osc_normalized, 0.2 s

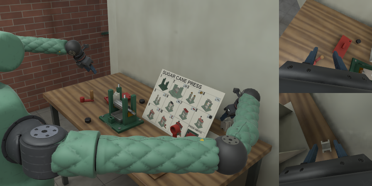R 979 -489 75, 31 50 -81, 86 -52 0, 53. L 813 329 205, 57 -3 -82, -5 -100 -1, 50. Base. Camera -270 -845 784, 73 54 -42, 60 -80 0

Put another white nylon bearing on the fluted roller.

[-0.002, 0.004, -0.087, 0.000, 0.000, 0.000, 0.04, 0.000, 0.000, 0.000, 0.000, 0.000, 0.000, 0.09, 0.000, 0.000, 0.000]
